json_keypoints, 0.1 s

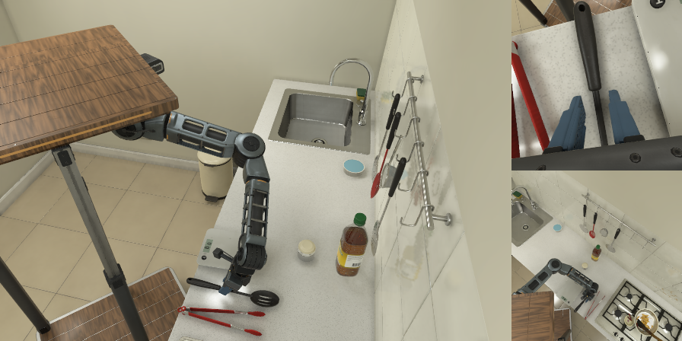R 386 -470 32, -28 31 -91, 74 68 0, 32. Camera 96 -1115 1179, 40 63 -67, 85 -53 1
{"arm": {"points": [419.4, -506.5, 140.9, 366.7, -487.1, 31.8, 404.8, -452.1, 31.9]}}

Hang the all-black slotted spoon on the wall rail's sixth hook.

{"arm": {"points": [420.5, -508.3, 128.9, 368.7, -489.6, 19.2, 406.8, -454.7, 19.3]}}
